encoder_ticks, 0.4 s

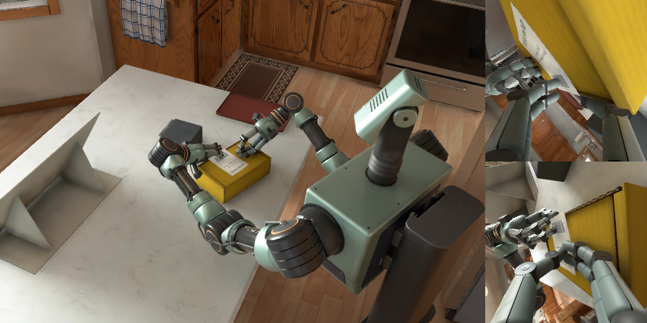R joints 30 5 90 61 -98 121, 585 -81 1013, 16 81 -56, -11 -55 -83, 0, tips 0 -7 145, 12 2 146, -12 2 146. L joints 45 -6 61 54 -94 -110, 639 -10 999, 3 -85 -53, 58 44 -69, 20, tips 0 20 145, 12 -17 147, -12 -18 147. Torso joints 721. Base. Camera -290 760 2073, 53 -52 -67, -67 -74 4
2393,2111,3077,2740,930,3430,0,0,-7,145,12,2,146,-12,2,146,2562,1985,2739,2664,975,792,20,0,20,145,12,-17,147,-12,-18,147,721,0,0,2048

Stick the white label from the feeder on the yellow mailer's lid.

2392,2111,3074,2739,932,3427,0,0,-5,144,12,2,146,-12,1,145,2561,1990,2743,2690,975,769,20,0,19,145,12,-18,147,-12,-18,147,721,0,0,2048
